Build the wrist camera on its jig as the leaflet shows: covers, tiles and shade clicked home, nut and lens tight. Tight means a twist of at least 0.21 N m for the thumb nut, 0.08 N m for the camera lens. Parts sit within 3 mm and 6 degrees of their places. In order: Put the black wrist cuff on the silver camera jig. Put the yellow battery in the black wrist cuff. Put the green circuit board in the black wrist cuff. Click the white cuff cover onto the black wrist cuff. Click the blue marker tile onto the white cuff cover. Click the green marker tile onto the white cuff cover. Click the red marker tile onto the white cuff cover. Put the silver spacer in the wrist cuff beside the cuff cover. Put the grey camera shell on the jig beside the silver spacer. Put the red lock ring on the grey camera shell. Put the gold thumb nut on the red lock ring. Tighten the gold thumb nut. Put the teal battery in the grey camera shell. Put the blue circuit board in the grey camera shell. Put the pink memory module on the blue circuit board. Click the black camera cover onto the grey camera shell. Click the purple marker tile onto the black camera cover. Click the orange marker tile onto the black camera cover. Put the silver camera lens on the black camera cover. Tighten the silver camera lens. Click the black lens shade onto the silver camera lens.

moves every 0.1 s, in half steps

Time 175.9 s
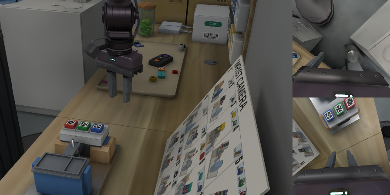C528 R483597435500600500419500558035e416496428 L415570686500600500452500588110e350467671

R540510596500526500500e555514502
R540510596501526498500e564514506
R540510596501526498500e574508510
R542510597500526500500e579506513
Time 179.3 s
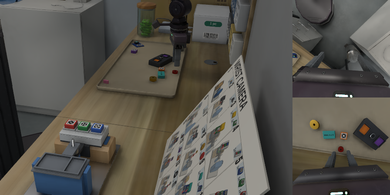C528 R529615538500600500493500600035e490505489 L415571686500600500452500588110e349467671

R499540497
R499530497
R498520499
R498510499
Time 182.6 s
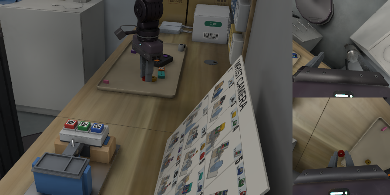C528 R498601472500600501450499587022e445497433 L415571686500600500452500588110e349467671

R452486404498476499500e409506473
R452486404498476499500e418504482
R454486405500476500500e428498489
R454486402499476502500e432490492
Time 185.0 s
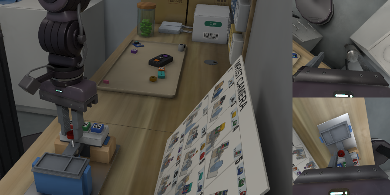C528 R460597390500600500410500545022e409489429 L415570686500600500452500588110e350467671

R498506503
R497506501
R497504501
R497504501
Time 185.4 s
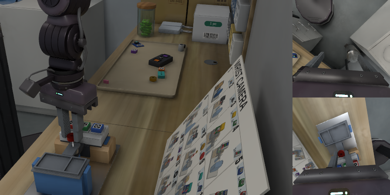C528 R460598390500600500411500545022e410490429 L415570686500600500452500588110e350467671

R497504501
R500504500
R498504499
hold
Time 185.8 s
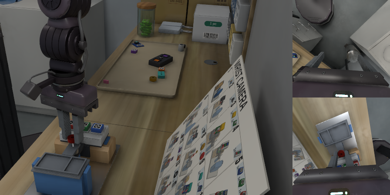C528 R460600390500600500410500545022e410490429 L415570686500600500452500588110e350467671

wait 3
R497498501
R498498503
hold
hold
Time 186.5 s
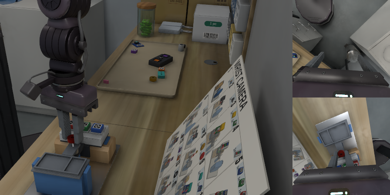C528 R460600390500600500411500545022e410490429 L415570686500600500452500588110e350467671

R497498501
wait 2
R497502501
R497506501
R497508501e500512500
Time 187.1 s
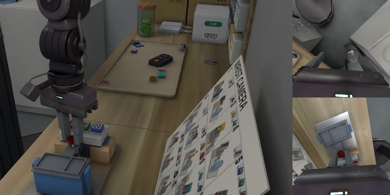C528 R460601390500600500410500545022e410490429 L415571686500600500452500588110e350467671

R497508501
R497508501
R499508502
R499506502
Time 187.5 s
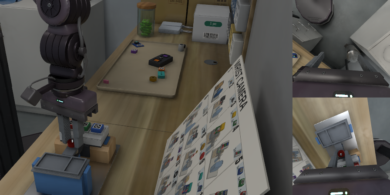C528 R460603390500600500410500545022e410492428 L415570686500600500452500588110e350467671

R497506501
hold
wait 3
R497500501500500500514
R497500501500500500508
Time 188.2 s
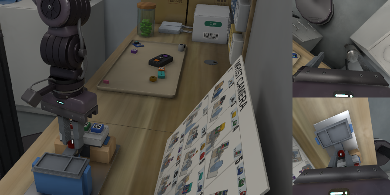C528 R460603390500600500410500545022e410493428 L415571686500600500452500588110e350467671

hold
hold
hold
hold
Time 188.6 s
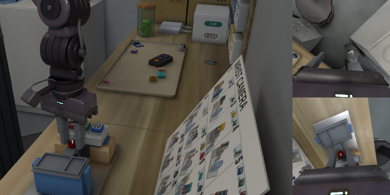C528 R459604390500600500410500545030e410493428 L415570686500600500452500588110e350467671

hold
hold
R498490499
R498476499
R500466507
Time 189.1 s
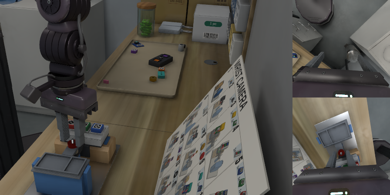C528 R460601390500600500410500545030e410491428 L415570686500600500452500588110e350467671

R505460521
R514464544500496500500
R523476569500490500500
R530488584500482500509
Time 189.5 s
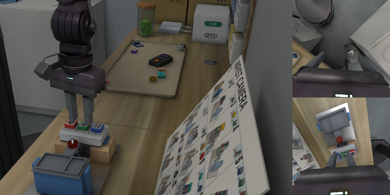C528 R463594399500600500409500541030e406487429 L414570686500600500452500588110e350467671

R530496587500472500500e500500500
R529502581500466500500e508504498
R526506574502464501500
R524506570502464501500
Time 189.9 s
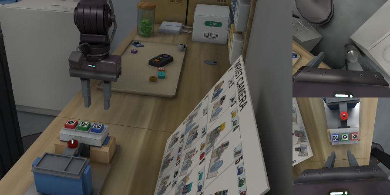C528 R470595419499600500401499515039e408487429 L415571686500600500452500588110e350467671

R524506570501464498500
R524508570501464498500
R523508569500464500500e531508497
R523508569500464500500e531508497
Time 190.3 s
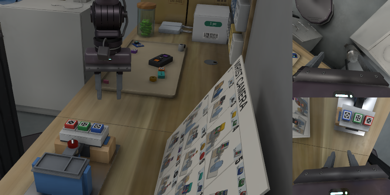C528 R476597434500600500401500488039e413487428 L415571686500600500452500588110e350467671

R524508570501464498500e537508499
R525510569500464500500e540510499
R524510568500464500500e546512500
R523510569500464500500e554506503
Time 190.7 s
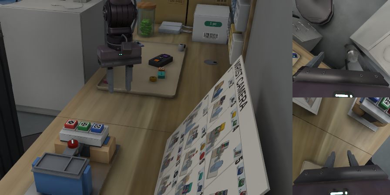C528 R481599450500600500408500461039e422489428 L415570686500600500452500588110e350467671

R523510569500464500500e557506505
R524510570501464498500e558512508
R525510569501464498500e556514510
R524508568500464500500
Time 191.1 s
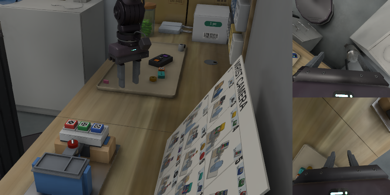C528 R487602465500600500422500437039e434491430 L415571686500600500452500588110e350467671

R523510569500464500500
R523510569500464500500
R524510570500464500500
R525510569501464498500
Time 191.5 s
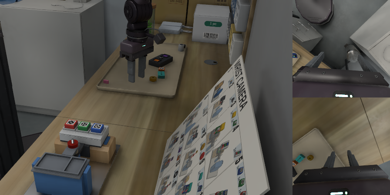C528 R493604481500600500443500418039e448494435 L415571686500600500452500588110e350467671

R524510568501464498500
R524510568500464500500
R523510569500464500500
R524512570500466500500
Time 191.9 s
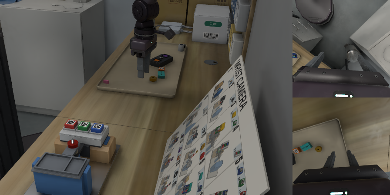C528 R498607496500600500467500406039e461498443 L415571686500600500452500588110e350467671

R528512575500466500500
R527512577501468498500
R525512576501476498500e557510562
R522510564500486500500e549508559
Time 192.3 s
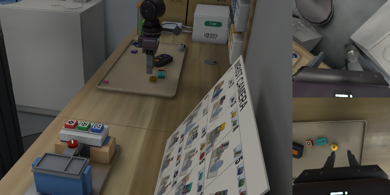C528 R504610513500600500488500401039e474501455 L415571686500600500452500588110e349467671

R519504547
R508502527
R502500511
hold
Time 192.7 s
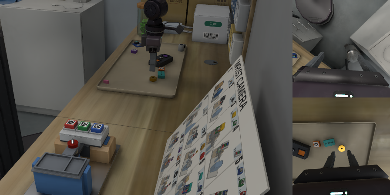C528 R506611518500600500489500401039e479502461 L415571686500600500452500588110e349468671

hold
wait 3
R499500497
hold
R499498497
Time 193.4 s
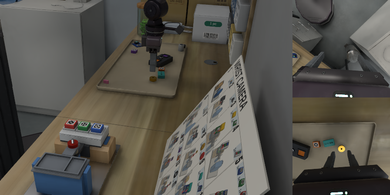C528 R506611518500600500489500401039e479503461 L415571686500600500452500588110e349467671

hold
hold
R499518497500498500500
R499534497500496500500
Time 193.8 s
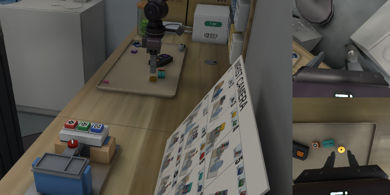C528 R507613517500600500490500401039e479503461 L414571686500600500452500588110e349467671

R499542497
R501540498501498498500
R498532499
R498520499
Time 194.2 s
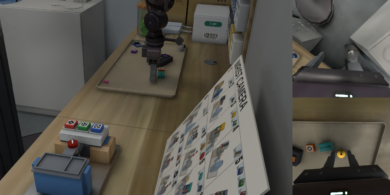C528 R507621517500600500491500400039e480506464 L415571686500600500452500588110e349467671

hold
R498502499
R498498499500500500481
hold
hold
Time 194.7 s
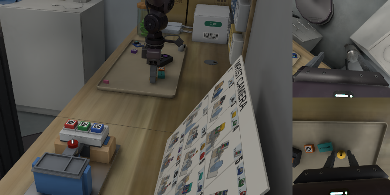C528 R507622517500600500491500400037e480507464 L415571686500600500452500588110e349467671

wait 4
R498500499500500500491
hold
hold
R496476492
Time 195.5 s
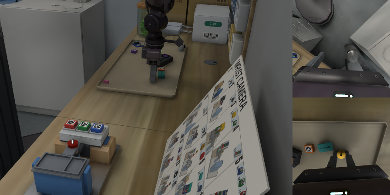C528 R507622517500600500491500400026e480507464 L415571686500600500452500588110e349467671

R493452483
R484442460
R474444436500496500500
R468456417502490501500
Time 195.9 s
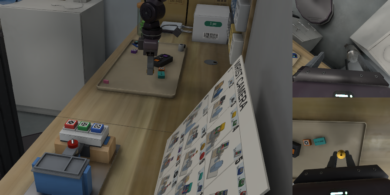C528 R504611509500600500492500400026e473501454 L415571686500600500452500588110e349468671

R465472407502484501500
R464482402500480500500
R464484402500476500500
R462482403500476500500
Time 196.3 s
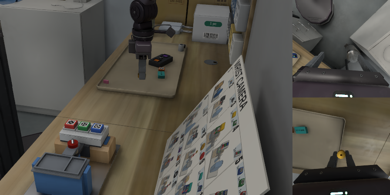C528 R495605486500600501509501400026e456496439 L415571686500600500452500588110e349467671

R462482403500476500500
R462482403498476499500
R464484402498474499500e422484472
R462484403499474502500e420486479
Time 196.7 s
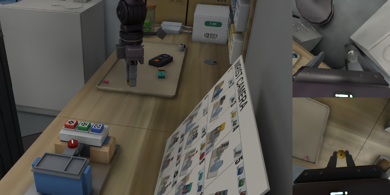C528 R487602464500600500528500404026e437492431 L415570686500600500452500588110e350467671

R462484403500476500500
R462484403500476500500
R462482403500474500500
R462484403500474500500e445478498
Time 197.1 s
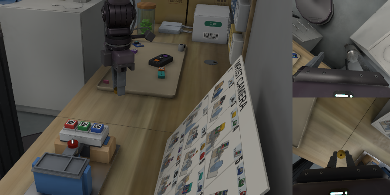C528 R479598443500600500546500411026e422486429 L415571686500600500452500588110e350467671

R464484402500476500500e453478501
R464486402500476500500e466478503
R462486401497474501500e471480504
R462486403498474499500
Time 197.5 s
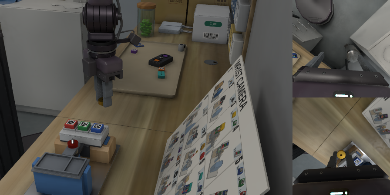C528 R472595421500600500562500421026e413482429 L415570686500600500452500588110e350467671

R462488403500476500500
R461490402500478500500
R462494403498480499500
R465498410498486499500e510498500
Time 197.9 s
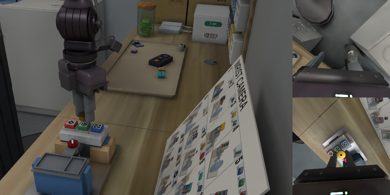C528 R464594400500600500573500432026e412478430 L415571686500600500452500588110e350467671

R470504423500492500500e514508497
R479512446500496500500e515516496
R487516469
R492510487
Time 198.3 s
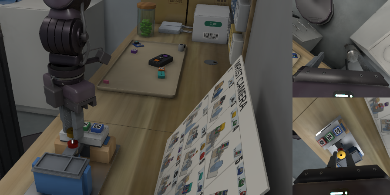C528 R460597390500600501575501434026e415480429 L415570686500600500452500588110e350467671

R495502497
hold
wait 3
R496498502
hold
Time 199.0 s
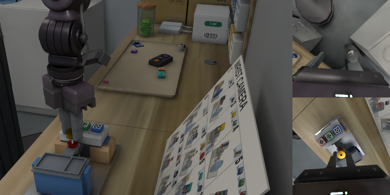C528 R460597390500600500575500434026e415480429 L415570686500600500452500588110e350467671

hold
R499498502
hold
hold
R497502501
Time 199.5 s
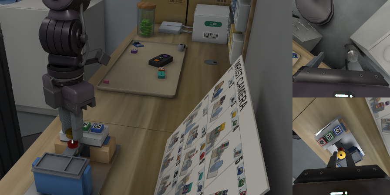C528 R460597390500600500575500434026e415480429 L415570686500600500452500588110e350467671

R496506499
R497506501
R497504501
R497504501
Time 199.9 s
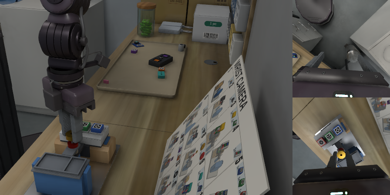C528 R460598390500600500575500434026e416481429 L415570686500600500452500588110e350467671

R497504501
R499504502
R499504502
hold
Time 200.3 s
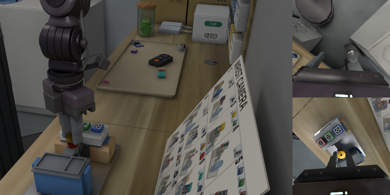C528 R460599390500600500575500434026e416482429 L415570686500600500452500588110e350467671

R497502501
R497504501
R497504501
hold
hold
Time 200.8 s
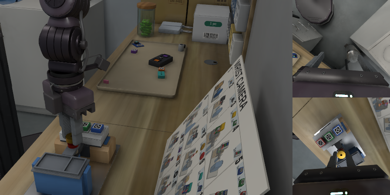C528 R460600390500600500575500434026e416482429 L414571686500600500452500588110e350467671

R499504502500544500500
R499504502500590500500e478530497
R500504500500606500500
R498504499500606500500e475536497
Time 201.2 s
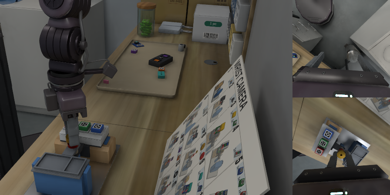C528 R460600390500600500532500405026e413486429 L414571686500600500452500588110e350467671

R498504499500606500500
R500504500501608498500e478536500
R500504500501608498500
R499502502502606501500e482542505
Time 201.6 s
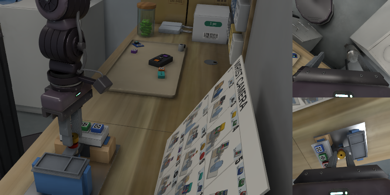C528 R460600390500600500454500411025e408494429 L414571686500600500452500588110e350467671

R499502502502608501500
R499502502500608500500
R499502502500606500500e497522501
R499502502503608499500e502504501
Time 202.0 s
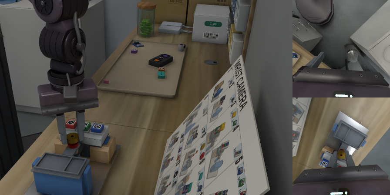C528 R460600390500600500404500471025e406501429 L414570686500600500452500588110e350467671

R499502502501608498500
R499502502500606500500e501508498
R499502502502606501500e506498499
R499502502500606500500e504496498
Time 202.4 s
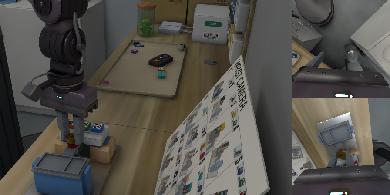C528 R460600390500600500413500549025e406501429 L414571686500600500452500588110e350467671

R499502502500606500500e500498500
R500500500503606499500e503504499
R500500500502606501500e501506503
R500500500500608500500e499502502
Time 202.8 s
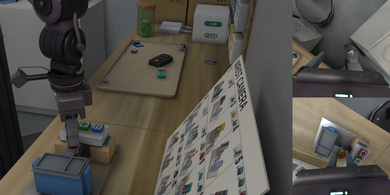C528 R460600390500600500475500597025e406501429 L415571686500600500452500588110e350467671

R499500502500606500500e499494502
R497500501500606500500e504494498
R497500501503606499500e499504502
R497500501501606498500e497504501
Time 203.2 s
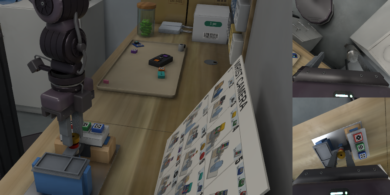C528 R460600390500600500553500585025e406501429 L415571686500600500452500588110e350467671

R497500501500606500500e500498500
R498500499502606501500e504500501
R498498499501606498500e501500498
R498498499500606500500
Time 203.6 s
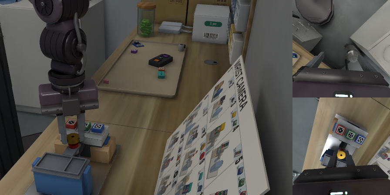C528 R460600390500600500595500531025e406501429 L415571686500600500452500588110e350467671

R497498501500606500500
R499498502501598498500
R499498502501562498500
hold
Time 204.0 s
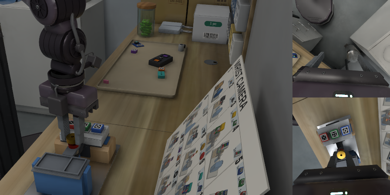C528 R460600390500600500590500457025e404506430 L415570686500600500452500588110e350467671

hold
hold
R497498501500500500514
R497498501500500500511
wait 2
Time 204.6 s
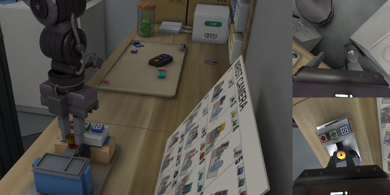C528 R460600390500600500590500456025e404506430 L415570686500600500452500588110e350467671

hold
hold
R497498501500492500500
R498498499500478500500
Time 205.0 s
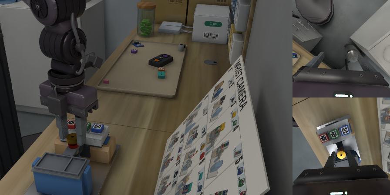C528 R460600390500600500591500458036e404505430 L415570686500600500452500588110e350467671

R500498500500454500500
R497500501500424500500
R497500501501404498500e504478498
R499498502501396498500
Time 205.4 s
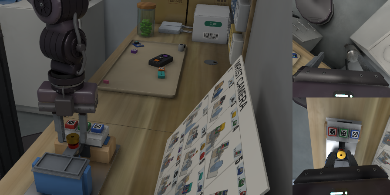C528 R460600390500600501600500509036e406501429 L415571686500600500452500588110e350467671

R499498502498396499500
R497498501498398499500
R497498501500396500500
R498498499500396500500
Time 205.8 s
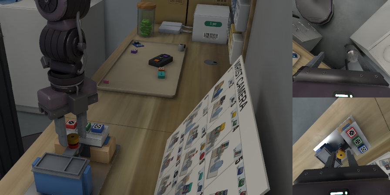C528 R460600390500600500564500577036e409494429 L415570686500600500452500588110e350467671

R498500499500398500500
R499500502500398500500
R499498502499398497500
R497498501499398497500
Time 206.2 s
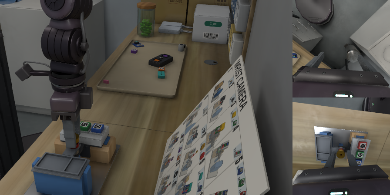C528 R460600390500600500491500600036e413486429 L415571686500600500452500588110e350467671

R496498499500396500500e520476502
R497498501500396500500
R498498499498398499500
R497498501498398499500
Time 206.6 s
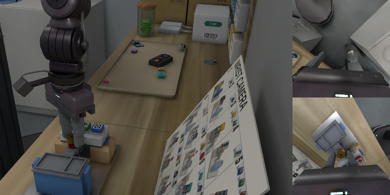C528 R460600390500600500423500564036e418480429 L415570686500600500452500588110e350467671

R497498501500396500500
R499500502501396498500
R499500502501398498500
R497498501498398499500
